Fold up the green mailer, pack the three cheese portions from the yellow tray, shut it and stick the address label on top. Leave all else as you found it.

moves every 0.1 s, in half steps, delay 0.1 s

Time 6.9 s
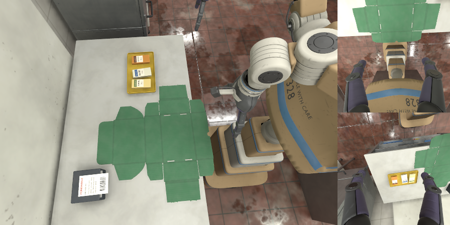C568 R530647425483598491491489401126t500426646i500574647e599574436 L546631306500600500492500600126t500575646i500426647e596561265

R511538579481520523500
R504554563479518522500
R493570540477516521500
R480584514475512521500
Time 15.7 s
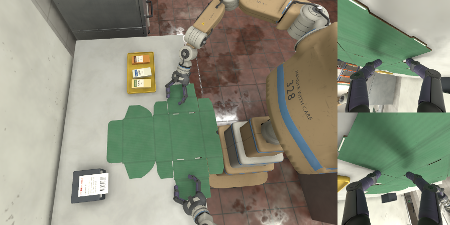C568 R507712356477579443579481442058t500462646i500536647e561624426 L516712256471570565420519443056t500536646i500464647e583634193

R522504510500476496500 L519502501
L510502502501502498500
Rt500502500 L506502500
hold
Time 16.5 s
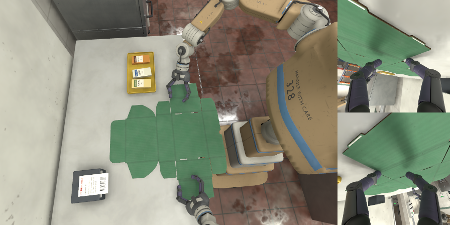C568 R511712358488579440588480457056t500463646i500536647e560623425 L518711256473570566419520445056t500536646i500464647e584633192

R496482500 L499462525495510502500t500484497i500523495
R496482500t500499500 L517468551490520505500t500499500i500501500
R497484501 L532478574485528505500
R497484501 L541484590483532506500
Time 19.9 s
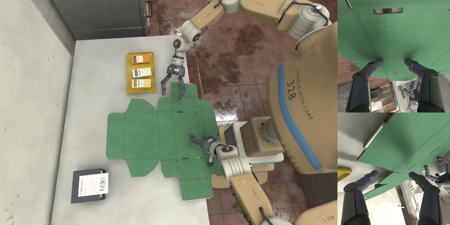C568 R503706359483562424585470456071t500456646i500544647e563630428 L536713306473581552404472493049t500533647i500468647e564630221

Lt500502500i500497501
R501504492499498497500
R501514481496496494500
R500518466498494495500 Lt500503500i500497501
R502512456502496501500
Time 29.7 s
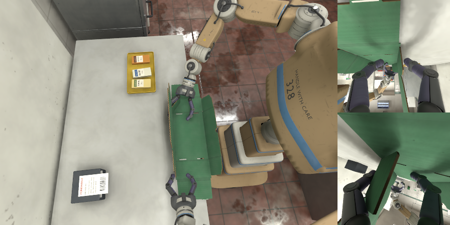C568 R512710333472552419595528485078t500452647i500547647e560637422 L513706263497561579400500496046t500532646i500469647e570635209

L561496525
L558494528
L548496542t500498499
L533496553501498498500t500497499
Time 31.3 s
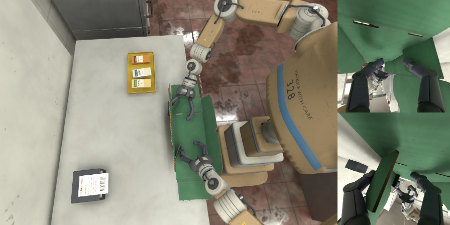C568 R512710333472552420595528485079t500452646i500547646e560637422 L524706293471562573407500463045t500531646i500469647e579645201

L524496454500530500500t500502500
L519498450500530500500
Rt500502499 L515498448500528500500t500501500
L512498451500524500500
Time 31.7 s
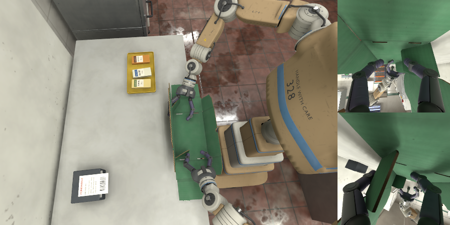C568 R512710333472553420595529485079t500452646i500547646e560637422 L529706284487562577401500484046t500532646i500469647e581641198

L509496469500516500500t500499500
Rt500502500 L504496489
hold
hold
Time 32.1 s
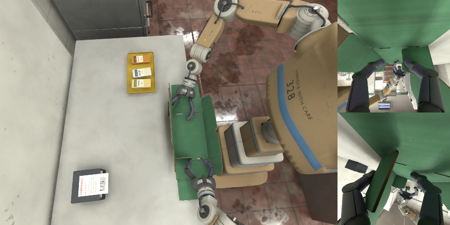C568 R512710333472553420595528486078t500453646i500547646e560637422 L531705277496562579400500496046t500532646i500469647e580638197

hold
L528496466499500519500
L554492431499500536500
Ri500516499 L568494412500500534500
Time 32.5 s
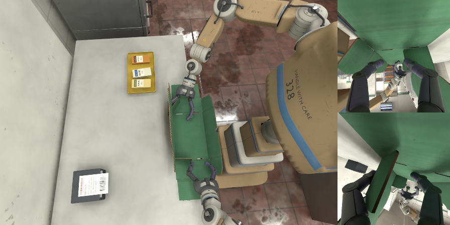C568 R512710333472552420595528486078t500453646i500548646e560637422 L534705272491562578401491496046t500531646i500469647e584638194

L568502417500500523500
Rt500502501 L566514450501500520500
L561518491500500522500
L531510520498500523500
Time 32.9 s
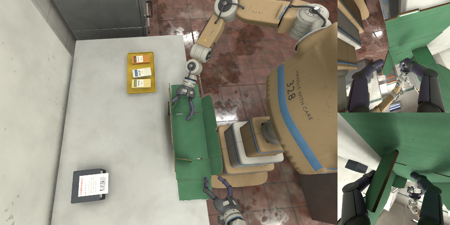C568 R512710333472553420595529485078t500453646i500547646e560637422 L546706259480560578404474496046t500531646i500469647e604636180

Rt500503500 L495500536495498524500
L462494537495498518500
Ri500516500 L446488529496498509500e456504520
L439480520
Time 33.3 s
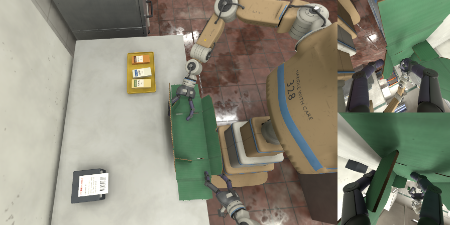C568 R512710333472552420595529485078t500453646i500547646e560637422 L547707265471558576409459496046t500531646i500469647e606639180

L440474518499500502500
L448474530
L460476545i500503500
L474480557500502500500
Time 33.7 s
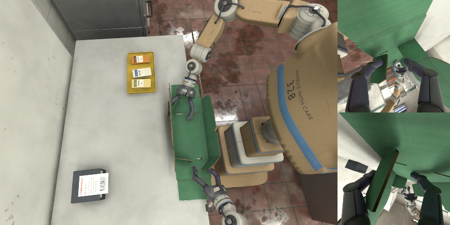C568 R512710333472553420595528485078t500453646i500547647e560637422 L533703271470558576409458496048t500531646i500467647e596638184

L487486563500506500500
L500492566499516502500i500503500
L513496567499526502500
L526504561500532500500
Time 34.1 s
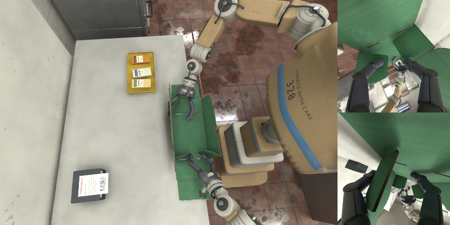C568 R512710333472553420595528485078t500453646i500547647e560637422 L531700282474558577409458501046t500531646i500469647e587640191

Ri500515499 L535510550500530500500
L528510534500522500500
L514504514
L495490492500494500500
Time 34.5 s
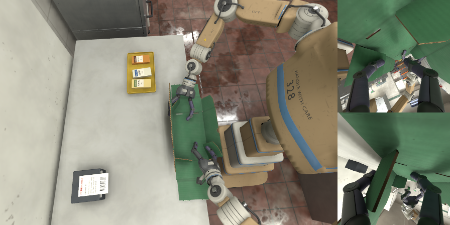C568 R512710333472552420595528485078t500453646i500548647e560637422 L536702293491558581412458520044t500531646i500471647e580641198

Rt500502499 L480480473499484502500i500499500
L476480461500478500500
L481486454501478496500i500498500
Rt500502500i500515500 L488492448501478492500e523488474
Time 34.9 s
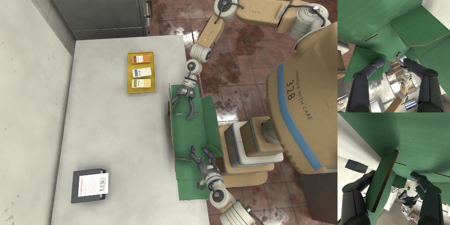C568 R512710333472552420595528485077t500453645i500547646e560637422 L532699288481558579410458510044t500531646i500471647e582639195

L495498447502482490500
L500498449499484491500
L504498450499486491500
Rt500502501 L503498469500492494500
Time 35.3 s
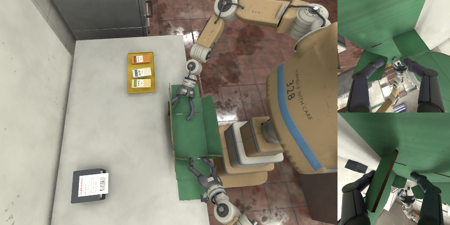C568 R512710333472553420595528486077t500453645i500547646e560637422 L531699277475560576407464498046t500531646i500469647e588637189

L502498488
hold
hold
hold
L529498468502500490500t500512500i500488500
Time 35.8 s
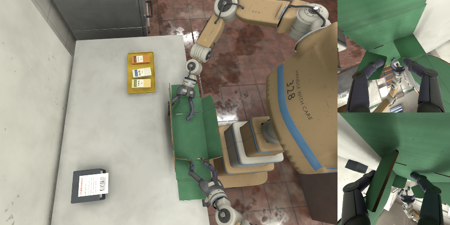C568 R512710333472553420595529485078t500453646i500547647e560637422 L531699274475560576406466496046t500531646i500469647e590637188

L556500436503500480500t500521500i500479500
L567500419507500477500
L568504417509502476500
L563508419511504476500
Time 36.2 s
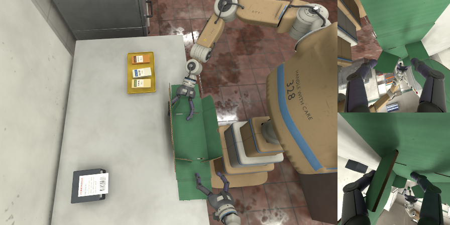C568 R512710333472553420595529485078t500453646i500547647e560637423 L542699261482560578402479494083t500550646i500451647e599634182

L559512418512504479500
L556518414515502478500t500501500
L547526415518502481500
L530540426520502486500
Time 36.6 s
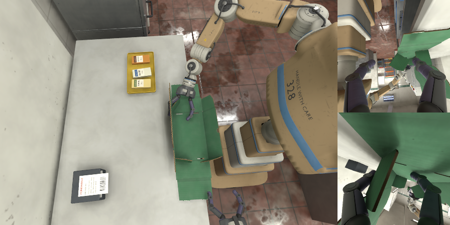C568 R512710333472553420595529485078t500453646i500547647e560637422 L554703243493554584400495495087t500552646i500448647e609633177

L514552446518502492500
Rt500502499i500515499 L506560472511500498500
L502560494506500500500
L501546515
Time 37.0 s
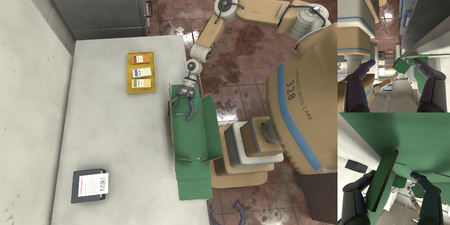C568 R512710333472553420595528485078t500453646i500547647e560637423 L557712233496545589400500495088t500553646i500448647e605639180

L500528534
L499512547
Rt500502501 L499498549
L492466538493500502500
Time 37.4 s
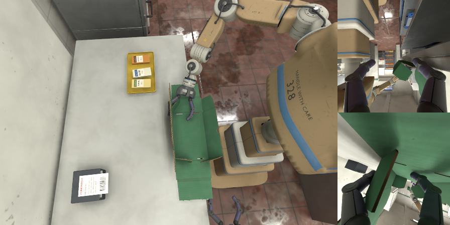C568 R512710333472553420595528486078t500453645i500547646e560637422 L557720241496544590400500495088t500553646i500448647e603644182

L488438525485500505500t500502500i500498500
Rt500503500 L486424525479498509500e522446476
L488426532478498513500t500503500i500498500e522450481
L487432544478496517500e520462486
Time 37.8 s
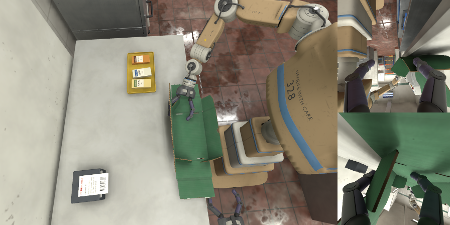C568 R512710333472553420595529485078t500453646i500547646e560637422 L554708247493554584400495495090t500554646i500447647e606637179

L488442553481492523500t500504500i500497500
Ri500514500 L492460561486490531500t500503499
Ri500514500 L497478565492490538500t500503499
L501490565499492542500
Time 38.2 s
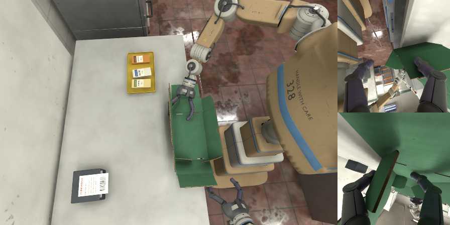C568 R512710333472553420595529485078t500453646i500547646e560637422 L551698258477561576404475490096t500557646i500445647e611632176

L502496563505490543500
L499502564503488537500
L495506564498484529500
L494508562495480519500t500498501
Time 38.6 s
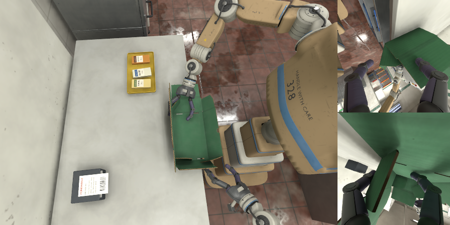C568 R512710333472553420595529485078t500453646i500547646e560637422 L550698271455551573415450483098t500559645i500444647e612637177

L491510557494478511500
L481500540493478495500t500497501
L469486520489480483500e434490528
L459480508486482482500t500498500e424466527
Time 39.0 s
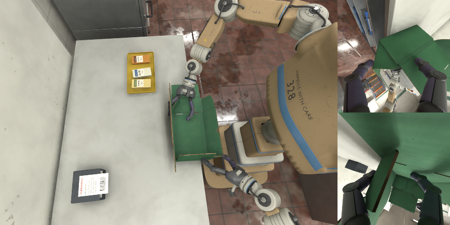C568 R512710333472553420595529485078t500453646i500547646e560637422 L546698281443553563420447473097t500557646i500444647e605647183

L457482505485488484500e421456534
L460482509480496484500t500498500i500505501
L465482513474506484500t500495500i500512501
L475482516471518487500t500491501i500518501
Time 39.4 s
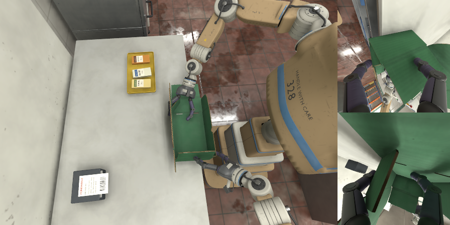C568 R512710333472553420595529485077t500453646i500547646e560637422 L538695282447566552416453474096t500555646i500442647e589639189

L485486518468528488500t500493501i500516501
Ri500514501 L491496522465528491500i500511500
L495502526462526492500t500499500i500506500
L495510526459520489500t500501499i500503500
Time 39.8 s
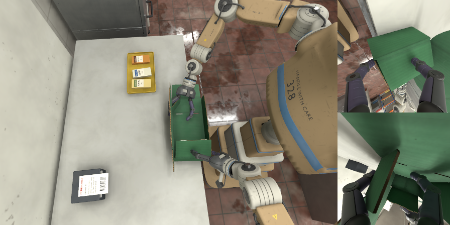C568 R512710333471552420595529485077t500453646i500547647e561637422 L536694286460581543410456500083t500549647i500450647e575627201

Rt500502501i500515500 L495516526457514488500t500503499i500501500
L495524524453508489500t500503500i500499500
L497528518457502490500e462464629
Rt500502500i500509500 L499518508471498493500t500502500i500499500
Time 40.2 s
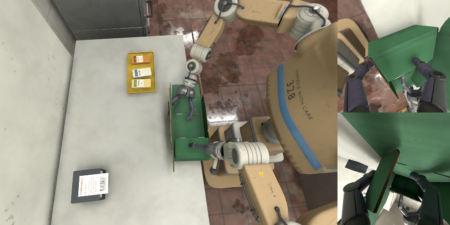C568 R512710333472552420595528485077t500453646i500547647e560637422 L535697290469592524408465518087t500552646i500448647e563619223

Rt500505500i500496500
Rt500509499i500487499
Rt500511499i500485498 Lt500501500
Rt500507500i500491500
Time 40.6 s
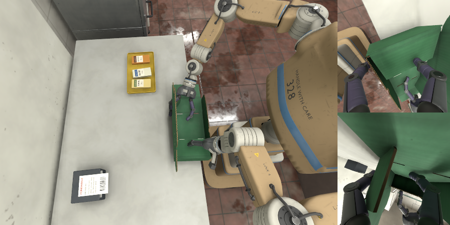C568 R513711332472552420595528485073t500454646i500544647e560637422 L535700291472595512407470522092t500554646i500446646e560616233

Rt500503500i500500501 L501500498i500501500
Rt500499500i500506501
Rt500499500i500507501
Rt500499500i500509501
Ri500510501
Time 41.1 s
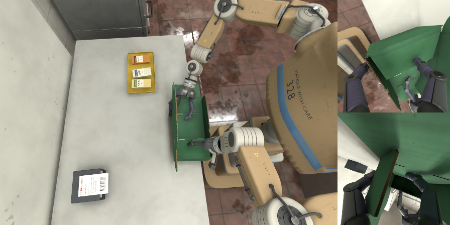C568 R513711332471553420594530486064t500455646i500535645e560638422 L535700291472595512407470522093t500554646i500445646e560615234

Rt500499500 L508506495495502492500
Ri500511501 L521516491483502478500e496484544
L526522482476508478500t500492501i500511501e496484550
L519522473481518488500t500481501i500524500e499494521
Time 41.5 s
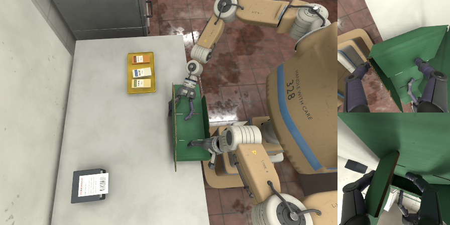C568 R513711332471553420594530486066t500453646i500535645e560638422 L536702290479597507406478524095t500557646i500446646e560614237

L510520468488530498500t500475499i500530497
Ri500511501 L503516469492538505500t500500499i500494500
L497510475492542510500t500509499i500483500
L493508480491544512500t500513500i500478500
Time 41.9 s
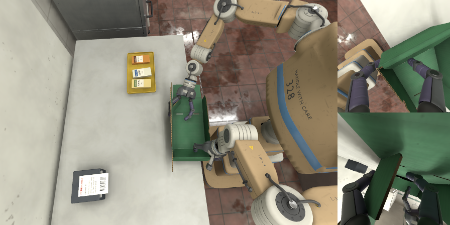C568 R512711332471553420594530485067t500452646i500536645e560638422 L539706285482598500412484544058t500541646i500466646e560613238

L490506488489544511500t500498500i500499499
L485506490487542512500t500493501i500506500
L480504490486542514500t500491500i500508500
L475502493486542514500t500492500
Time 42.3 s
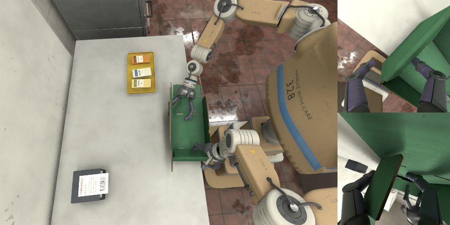C568 R512711332471552420594530485068t500452646i500537645e561638422 L536708282474597499432482571080t500549646i500452646e560613237

L471502491485540516500i500502500
L469502491487540517500t500496500
L468502490485538516500t500506500i500505500
L464502493485538518500
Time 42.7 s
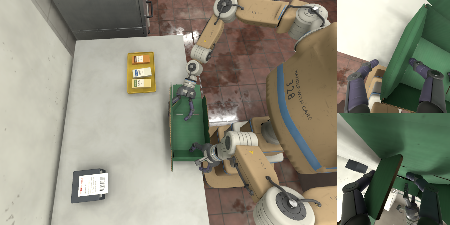C568 R512711332471552420594530485068t500452646i500537645e560638422 L530709280463593499458484590070t500543646i500456647e560612237

L465502497485536518500i500505500
L463502501483534517500t500498500i500501500e499500513
L466500504484528515500t500490500i500508499e498500523
L473500505487520512500e497502525
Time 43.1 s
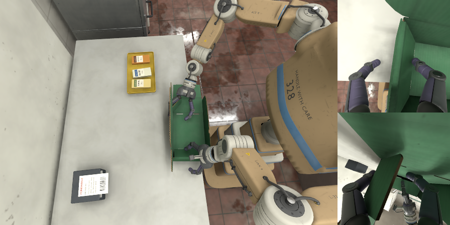C568 R512711332471552420594530485068t500452646i500537645e561638422 L521709280452588500486493599073t500550646i500461647e560612239

L479502505490510509500t500491500i500508499
L481502504491502507500t500492500i500507500
L486502503490498505500t500492500i500506500
L490500505490498503500t500492500i500506500
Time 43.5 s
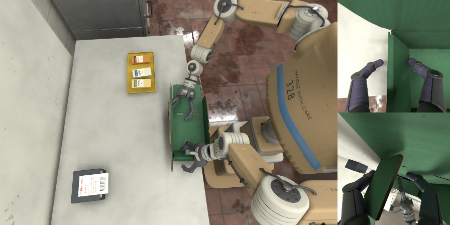C568 R512711332471552420594530485068t500452646i500537645e561638422 L515710281446584497495501600055t500541646i500469646e559613244

L492500503494498504500t500493499i500506499
L494500500497500503500t500493499i500506499
L495500496499500504500t500493499i500506499
L496498494i500505500
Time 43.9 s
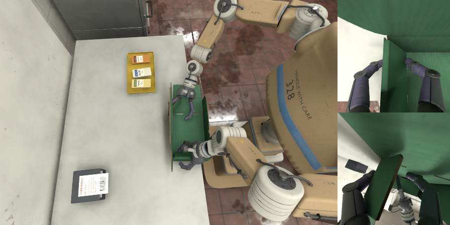C568 R512711332471552420594530485068t500452646i500537645e560638422 L513710282444583493495505600041t500534645i500476645e559614249

L498498493501500503500t500494500i500504500
L498496493501502503500t500494500i500504500e497510484
L501496492503502503500t500494500i500504500e497510480
L502496490503502503500t500493499i500505499e498510476
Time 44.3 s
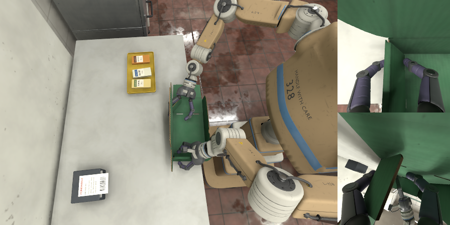C568 R512711332471552420594530485068t500452646i500537645e560638422 L512710282443582493495505600033t500530645i500481645e559615247

L502496490503502503500t500492499i500506499e500508477
Lt500491498i500507498
Lt500490498i500507498
Lt500488497i500507498
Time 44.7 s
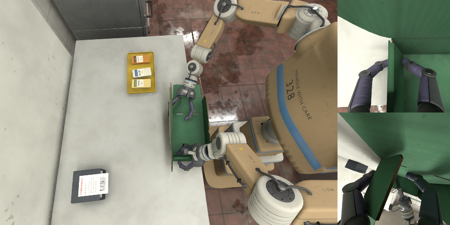C568 R512711332471552420594530485068t500452646i500537645e561638422 L512710281441581495496503600023t500527646i500487644e559616243

Lt500488497i500508497
Lt500487496i500510496
Lt500486496i500511496
Li500512495
